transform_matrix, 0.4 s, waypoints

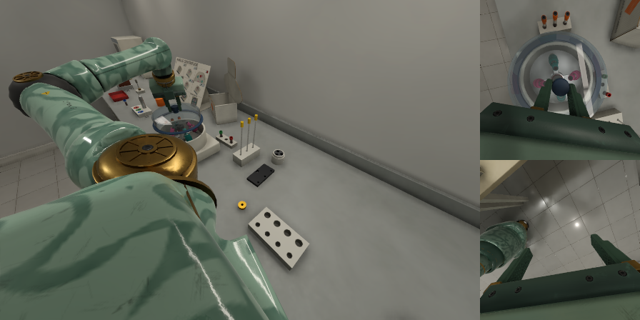R 198 -677 197, 0 0 -100, 0 -100 0, 110. L 145 761 234, 4 31 -95, 99 -12 0, 29. Base. Head 65 43. Camera 121 75 528, 31 66 -68, 91 -42 0
right matrix: 1.000 0.001 -0.003 0.198 0.001 -1.000 -0.001 -0.677 -0.003 0.001 -1.000 0.197; gripper: 0.110
left matrix: 0.113 0.993 0.040 0.145 0.943 -0.120 0.311 0.761 0.313 0.002 -0.950 0.234; gripper: 0.029
base: 0.000 0.000 0.000
head: 1.132 0.751

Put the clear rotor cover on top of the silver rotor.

right matrix: 1.000 0.000 -0.003 0.199 0.000 -1.000 -0.001 -0.677 -0.003 0.001 -1.000 0.196
left matrix: 0.114 0.993 0.040 0.146 0.943 -0.121 0.311 0.759 0.314 0.002 -0.949 0.202; gripper: 0.019
